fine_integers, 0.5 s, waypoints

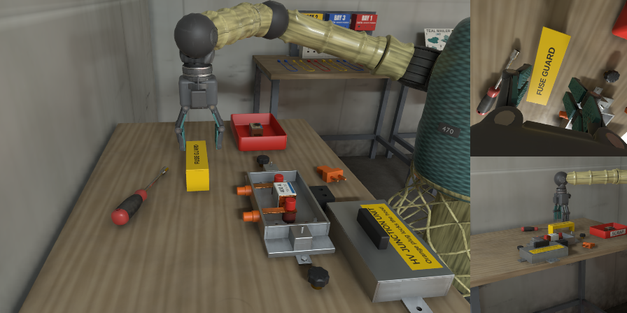R 869 -161 95, -1 1 -100, -95 32 1, 70. Base. Camera 1116 522 409, -40 -80 -44, -90 44 2
86899,-16148,9489,-18284,25539,224,7001,0,0,0

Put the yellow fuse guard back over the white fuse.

87656,-17067,9509,-18291,25549,66,7001,3,0,-2
